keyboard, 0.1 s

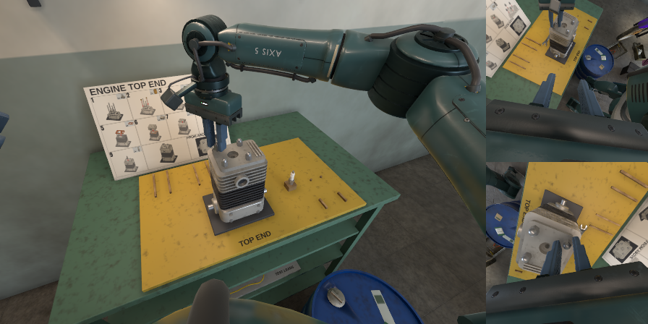R -60 281 386, -1 100 0, -85 -1 53, 20. L -240 105 165, 53 74 40, 60 1 -80, 40. Base. Head -7 41. Camera 513, 0 66 75, 100 0 0

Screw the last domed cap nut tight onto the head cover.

R> q6 x13
